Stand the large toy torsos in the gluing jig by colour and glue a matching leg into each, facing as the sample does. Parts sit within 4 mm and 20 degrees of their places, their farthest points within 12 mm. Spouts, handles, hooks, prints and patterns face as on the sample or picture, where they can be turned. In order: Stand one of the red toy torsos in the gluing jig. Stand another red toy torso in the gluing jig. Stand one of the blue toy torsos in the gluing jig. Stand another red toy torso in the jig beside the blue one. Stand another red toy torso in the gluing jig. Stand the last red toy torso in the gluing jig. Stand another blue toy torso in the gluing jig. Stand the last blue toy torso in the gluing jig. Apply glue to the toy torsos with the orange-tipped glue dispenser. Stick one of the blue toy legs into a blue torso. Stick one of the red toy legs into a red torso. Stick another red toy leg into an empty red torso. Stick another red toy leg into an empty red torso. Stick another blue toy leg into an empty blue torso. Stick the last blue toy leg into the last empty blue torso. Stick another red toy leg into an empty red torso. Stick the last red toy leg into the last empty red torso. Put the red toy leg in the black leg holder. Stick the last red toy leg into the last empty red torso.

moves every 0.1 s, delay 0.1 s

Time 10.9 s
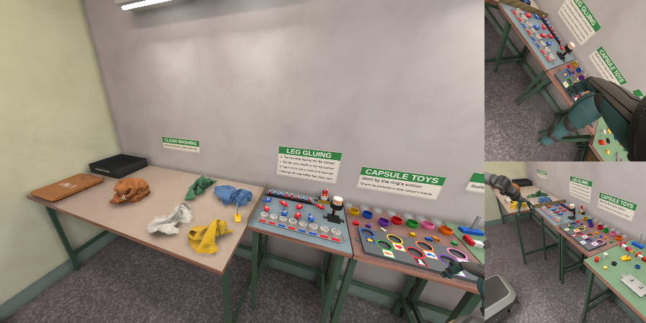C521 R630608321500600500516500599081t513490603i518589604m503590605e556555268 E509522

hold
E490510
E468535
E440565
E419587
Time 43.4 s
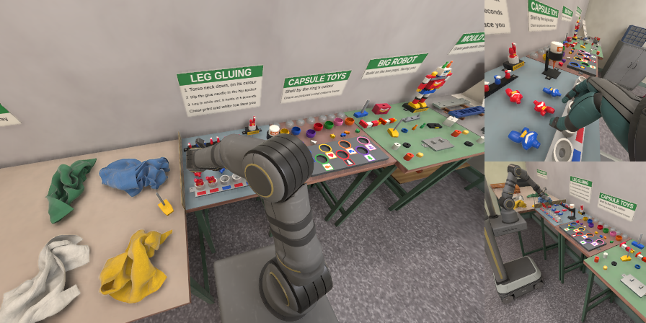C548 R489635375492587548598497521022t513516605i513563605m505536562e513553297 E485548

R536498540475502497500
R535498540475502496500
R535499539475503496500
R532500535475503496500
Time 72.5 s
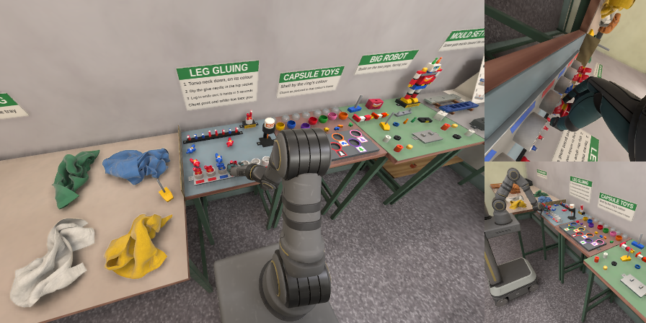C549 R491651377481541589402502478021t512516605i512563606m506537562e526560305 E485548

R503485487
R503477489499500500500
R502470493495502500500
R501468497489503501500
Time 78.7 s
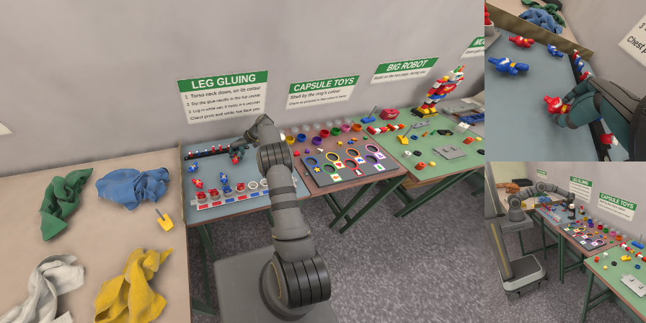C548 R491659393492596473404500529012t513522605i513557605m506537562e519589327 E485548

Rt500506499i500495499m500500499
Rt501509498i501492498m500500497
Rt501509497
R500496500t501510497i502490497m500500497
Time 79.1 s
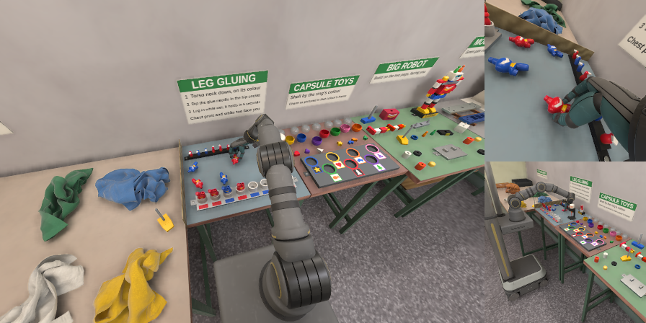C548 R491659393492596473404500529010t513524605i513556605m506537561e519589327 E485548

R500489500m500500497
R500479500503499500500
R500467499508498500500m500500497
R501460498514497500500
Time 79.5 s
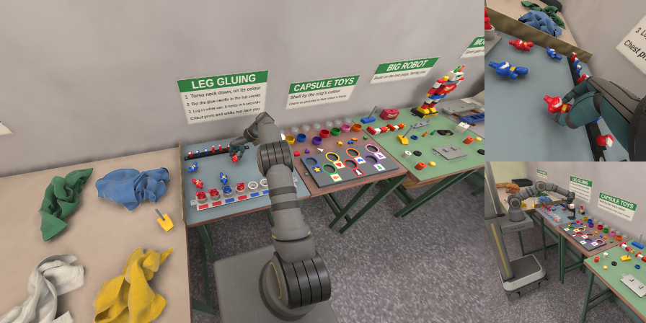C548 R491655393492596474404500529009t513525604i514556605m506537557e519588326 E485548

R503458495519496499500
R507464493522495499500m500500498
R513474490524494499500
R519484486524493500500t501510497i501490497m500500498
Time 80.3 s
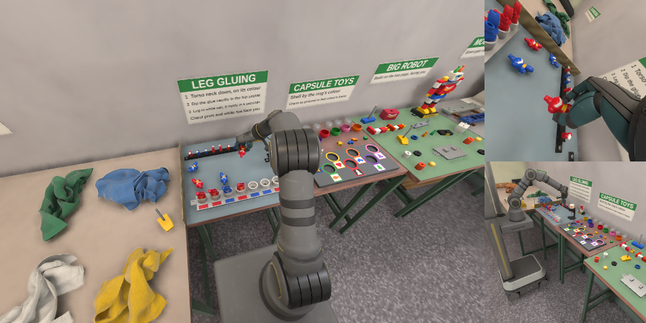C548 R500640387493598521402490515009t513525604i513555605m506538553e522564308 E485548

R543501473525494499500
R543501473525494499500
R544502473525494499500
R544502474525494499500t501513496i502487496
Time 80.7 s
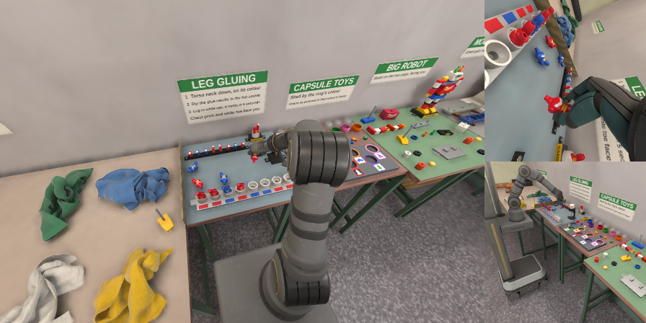C548 R513640379491588547401487505009t513525604i513555605m506538553e528557298 E485548

R544502474525494499500t501511497i502488497
R544502474525494499500t500506498i501493498
R544502474525494499500
R543502475525494499500
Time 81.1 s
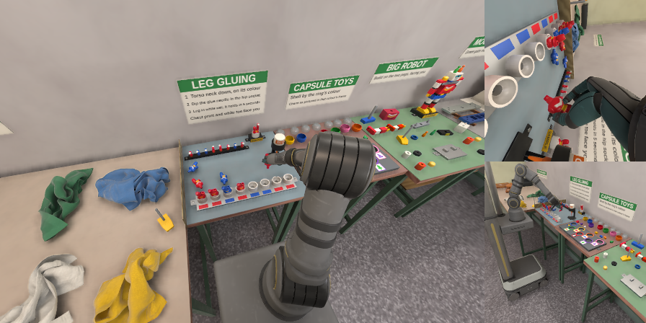C548 R527640371488572569401488495010t513524604i513555605m506538553e533554292 E485548

R541502476525494499500t500508498m500500501
R537503479525494499500
R533503482525494499500
R526504485525494499500
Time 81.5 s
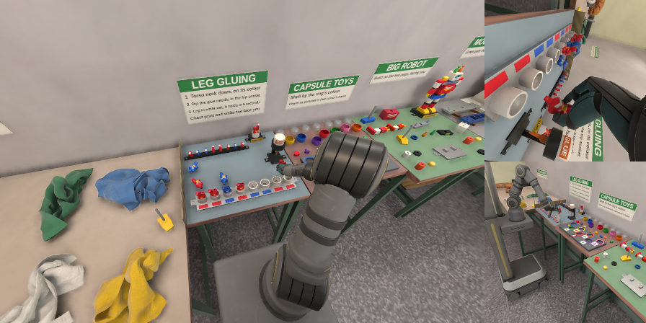C548 R540640364483550585401492485010t512524604i513555605m506538553e538555294 E485548

R520506489525494499500
R514509492523494500500
R509512496519495500500
R505511498514497500500
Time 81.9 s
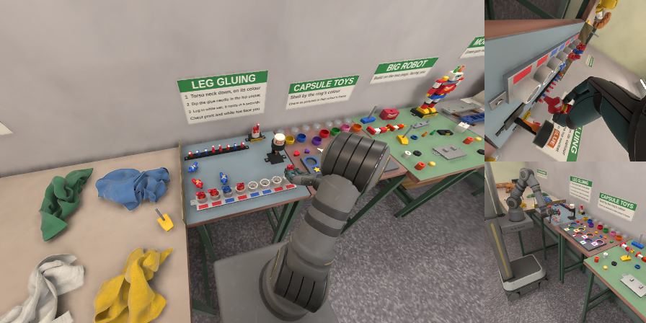C548 R546642361477526594403497477010t512524604i513555605m506538553e546561300 E485548

hold
R500504500
hold
hold
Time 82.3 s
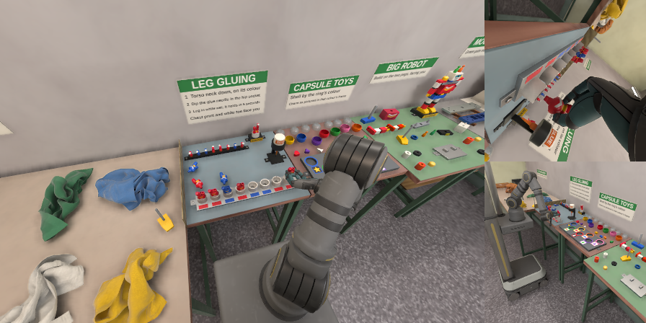C548 R547644360476517595403500475010t512524604i513555605m506538553e549565304 E485548

hold
R499503501500500501500t501507499i501494499e505502500
R499508502501501501500t501505499i501496499m500500501
R499513502t501504499m500499502
R499516502501501498500t500504499
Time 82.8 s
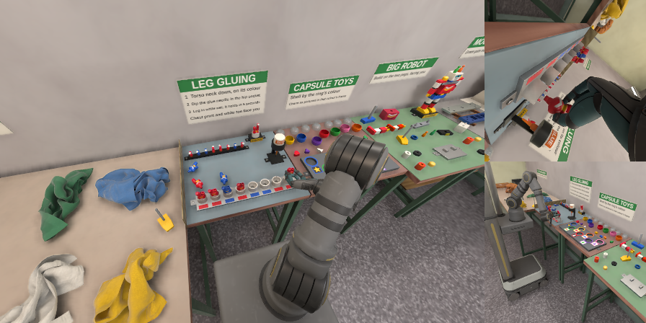C548 R547645361476517596403499476010t512524604i513556605m506538554e551566304 E485548

R500516501501501495500i500496499m500499502
R501514501502500493500
R501512500501500495500
R501509500500500499500
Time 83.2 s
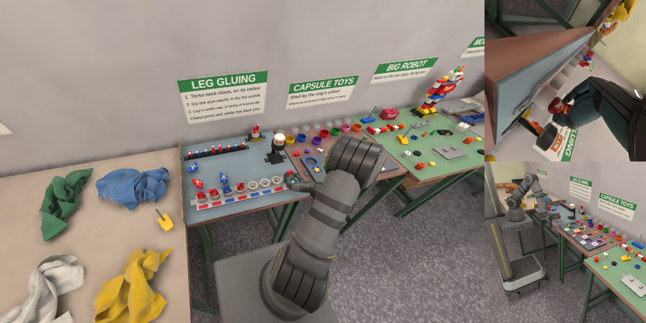C548 R547650361477516596403503476010t512524604i513556605m506536556e552568307 E485548

R500506500
hold
hold
hold
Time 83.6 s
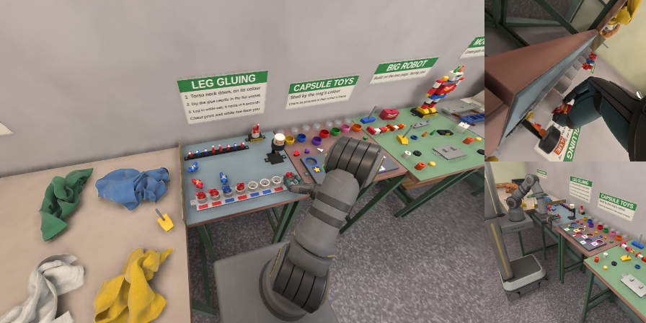C548 R547652361477516596403504476010t513524604i512556605m506536556e553570308 E485548

Rt500503500i501497500m500500501
Rt500501500i500499500
Rt500499500i500501500m500500499
Rt500498500m500500499
Rt500498500i500502500
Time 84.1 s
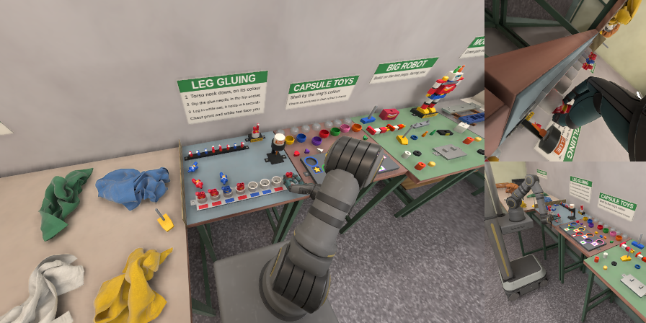C548 R547652361477516596403504476012t512523604i512558605m506536556e553570308 E485548

Rt500497500i500502500
Rt500494500i500505500m500500501
Rm500500504
Rm500500505
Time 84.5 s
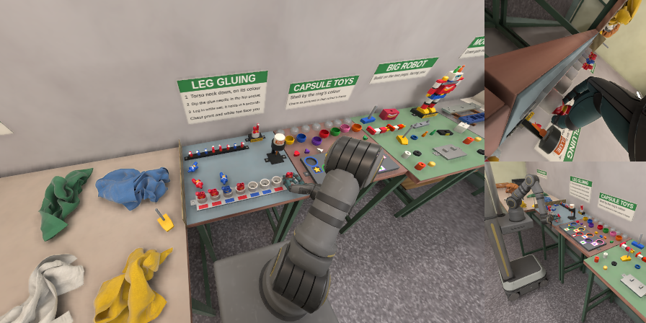C548 R547652361477516596403504476017t512519605i512561605m506536556e553570308 E485548

Rm499500505
R500500500
R502499495
R503496489
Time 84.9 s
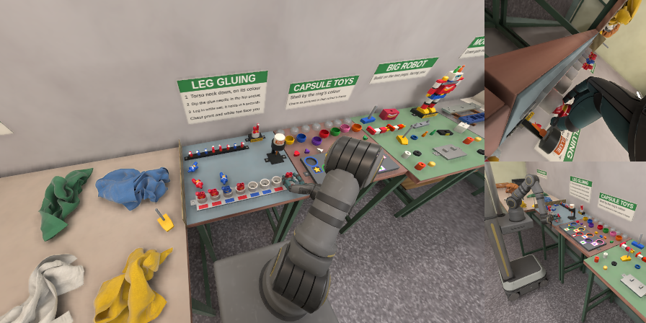C548 R547652361477516596403504476021t512517604i512563605m505536562e553570308 E485548

R503489486
R503480488
R502471492496499498500
R499467496491499496500
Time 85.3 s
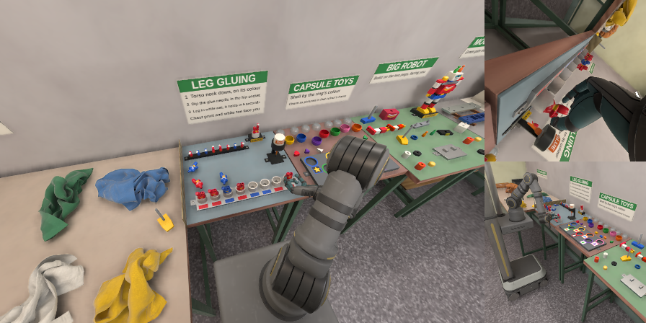C548 R548648357478517596403504477021t512517604i512563605m505536562e552567305 E485548

R491470500485498494500
R481477502481497492500
R467486503478496491500
R453492504477496490500
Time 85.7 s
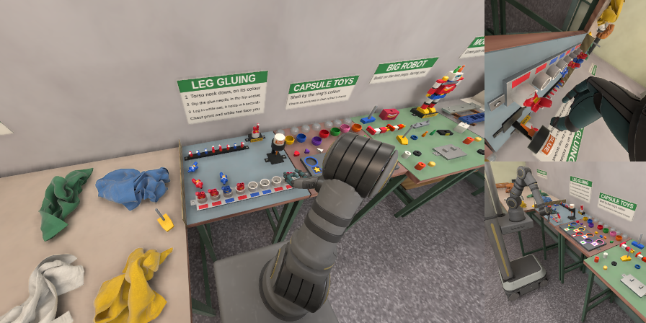C548 R545640357477534591404507473021t512517604i512563605m505536562e544558296 E485548

R442495505477496490500
R435496505477496490500
R431496505477497490500
R429497505477497490500
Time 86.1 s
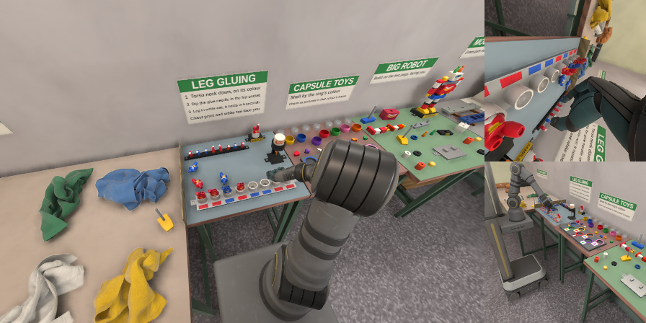C548 R526639358478558578406509467021t512517604i512563605m505536562e534552285 E485548

R429497506478497490500
R429497506478497491500
R428497506478497491500
R428497506477497491500
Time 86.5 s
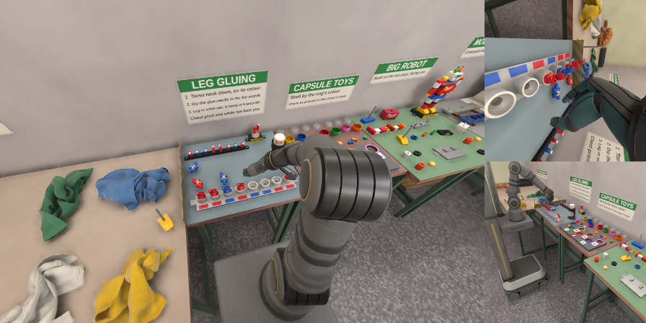C548 R504639359483578560409511461021t512517604i512563605m505536562e529550281 E485548

R428498506477496490500
R428498506477497490500
R428499506477497490500
R429499506477497490500
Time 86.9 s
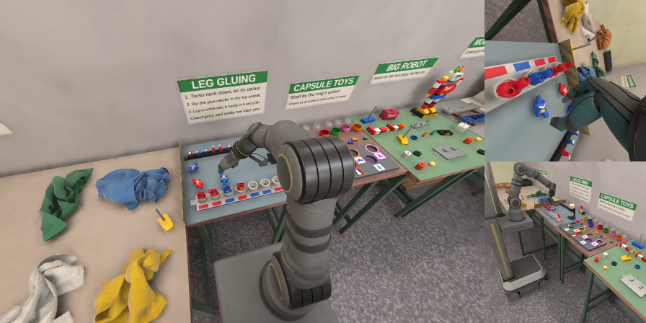C548 R481639360490592538412510454021t512517604i512563605m505536562e523553289 E485548

R430499506477497491500
R433499507477497491500
R442501506478497491500
R453504506478497490500
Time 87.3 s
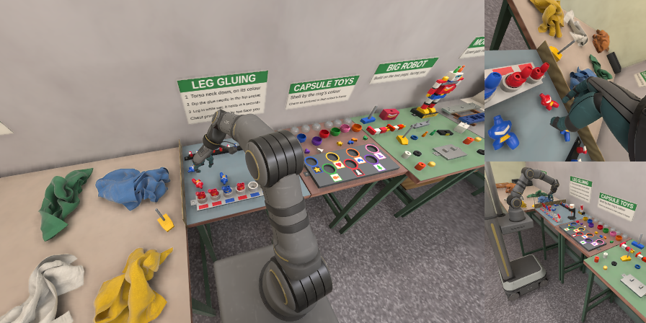C548 R458639361500599512415506448021t512517604i512563605m505536562e512562303 E485548

R469514505478497490500
R482523504478497491500
R492526504481497492500
R497522502485497494500
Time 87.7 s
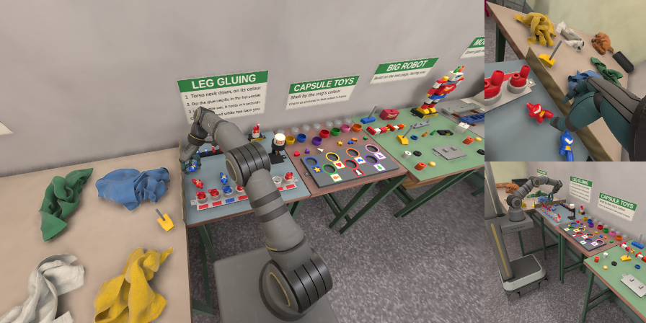C548 R448644362511599487417502444021t512517604i512563605m505536562e501581316 E485548

R500514501490498496500
hold
hold
hold
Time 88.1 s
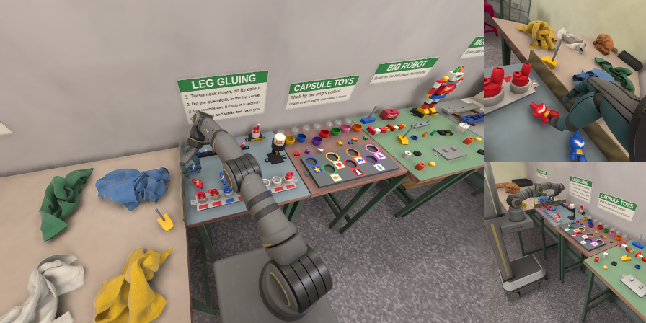C548 R448648362516596477418500442021t512517604i512563605m505536562e498597322 E485548

hold
hold
R504510498
R507519495501501500500
R508525492
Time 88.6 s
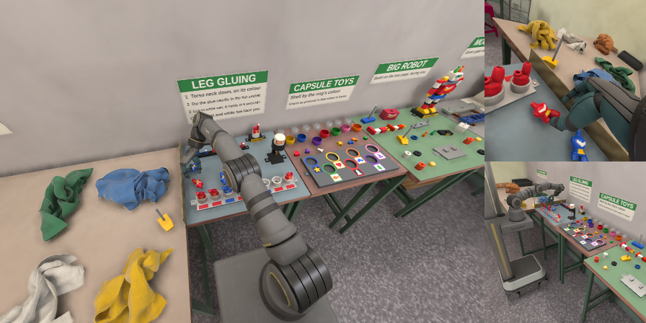C548 R449650362516596476418500443021t512517604i512563605m505536562e498597322 E485548

R508524492
R506520493
R505515495
R503508497
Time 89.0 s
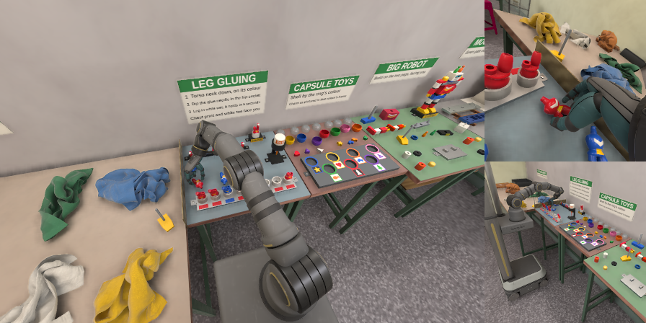C548 R451658359516596477418500443021t512517604i512563605m505536562e499593321 E485548

hold
hold
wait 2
Rt500506500i500495500
hold
